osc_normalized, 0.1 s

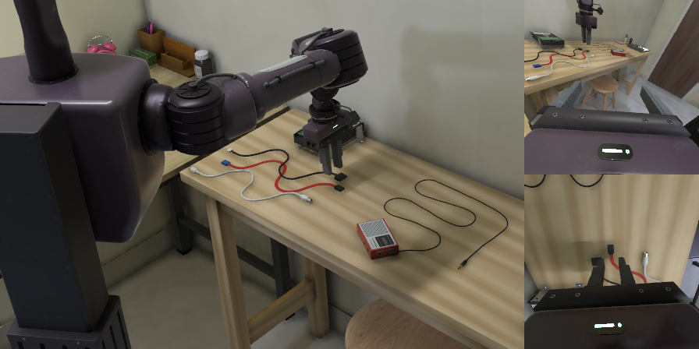R 542 -359 809, -5 -7 -100, -83 56 0, 25. L 370 70 839, 3 -99 -17, -99 -5 15, 110. Camera -1105 -645 1879, 81 22 -54, 20 -97 -10

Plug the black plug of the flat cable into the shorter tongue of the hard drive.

[-0.007, -0.015, -0.058, 0.000, 0.000, 0.000, 0.61, 0.000, 0.000, 0.000, 0.000, 0.000, 0.000, -1.00]
